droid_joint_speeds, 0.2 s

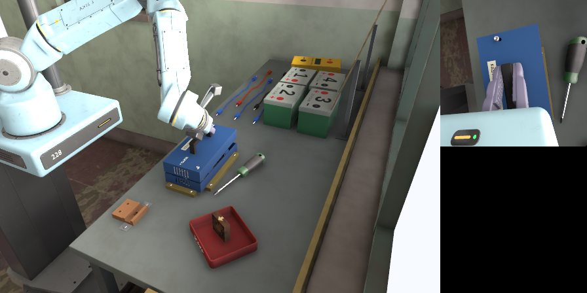R joints 137 -63 128 114 64 105 -8, 519 187 103, -1 71 -71, 100 1 -1, 15. Torso joints 580. Camera 916 -495 582, -39 73 -56, 89 45 -4

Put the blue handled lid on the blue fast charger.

[-0.06, 0.14, -0.09, 0.03, -0.12, 0.02, 0.09, 0.99, 0.000]
